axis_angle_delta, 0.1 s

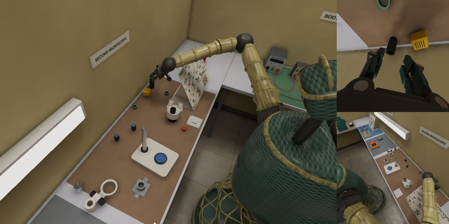R 799 -535 147, 48 -38 -79, 62 78 0, 50. Base. Camera 445 590 1020, 14 -68 -72, -96 -28 7

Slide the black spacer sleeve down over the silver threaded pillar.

position: 0.0 -1.2 -0.6; rotation: -0.60 -0.47 0.64 0.5
base: 0.0 0.0 0.0
